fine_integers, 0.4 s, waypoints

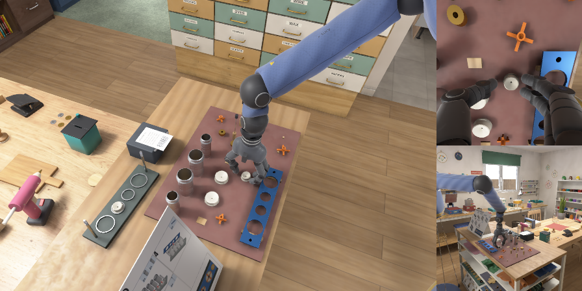R 671 -306 38, 0 1 -100, -96 -27 -1, 46, tips 0 -35 177, 15 33 178, -15 33 178. Base. Camera 366 212 909, 41 -49 -77, -75 -66 2
67147,-30637,3826,-24987,18912,32,4601,0,-3523,17671,1517,3317,17772,-1517,3340,17769,0,0,0

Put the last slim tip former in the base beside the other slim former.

67069,-30614,3538,-24968,18901,16,4436,0,-3327,17670,1517,3173,17771,-1517,3198,17768,1,17,0
